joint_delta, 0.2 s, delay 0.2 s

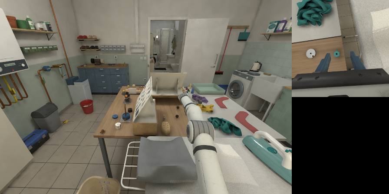R joints -9 64 35 -32 82 -87, 818 -3 160, 9 -52 -85, -98 -19 2, 54. Torso joints 457. Base. Camera 12 176 720, 86 25 -44, 28 -96 0

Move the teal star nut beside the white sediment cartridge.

R514496605461329445500 B500500500
